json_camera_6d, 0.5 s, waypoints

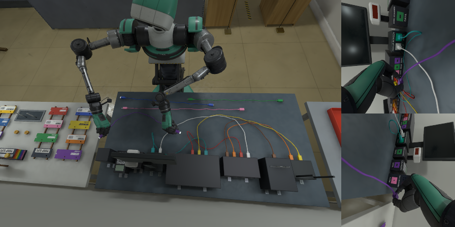R -410 124 911, -36 82 45, 80 52 -31, 4, tips 15 33 124, 16 60 126, 6 45 63, -10 43 57, -22 42 51. L 31 101 899, 69 53 49, 40 -84 35, 3, tips 15 -35 124, 16 -60 125, 7 -45 63, -10 -42 56, -22 -42 51. Base. Camera 939, -8 -41 -91
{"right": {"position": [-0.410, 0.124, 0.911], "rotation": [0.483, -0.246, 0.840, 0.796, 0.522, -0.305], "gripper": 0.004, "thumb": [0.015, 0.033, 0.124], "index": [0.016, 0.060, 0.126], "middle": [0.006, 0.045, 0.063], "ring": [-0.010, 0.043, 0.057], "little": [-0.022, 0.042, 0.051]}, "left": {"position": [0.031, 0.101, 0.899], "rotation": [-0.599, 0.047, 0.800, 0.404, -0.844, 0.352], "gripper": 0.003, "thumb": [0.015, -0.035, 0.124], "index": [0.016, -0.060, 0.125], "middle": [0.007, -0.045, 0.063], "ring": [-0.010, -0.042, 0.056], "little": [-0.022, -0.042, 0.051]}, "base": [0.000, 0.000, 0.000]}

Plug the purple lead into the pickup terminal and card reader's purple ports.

{"right": {"position": [-0.346, 0.137, 0.898], "rotation": [0.318, -0.329, 0.889, 0.928, 0.301, -0.221], "gripper": 0.000, "thumb": [0.016, 0.040, 0.122], "index": [0.017, 0.052, 0.123], "middle": [0.006, 0.045, 0.063], "ring": [-0.010, 0.043, 0.057], "little": [-0.021, 0.041, 0.051]}, "left": {"position": [0.020, 0.126, 0.874], "rotation": [-0.337, -0.245, 0.909, 0.835, -0.524, 0.168], "gripper": 0.000, "thumb": [0.017, -0.051, 0.118], "index": [0.019, -0.043, 0.119], "middle": [0.007, -0.045, 0.063], "ring": [-0.011, -0.042, 0.056], "little": [-0.022, -0.042, 0.051]}, "base": [0.000, 0.000, 0.000]}
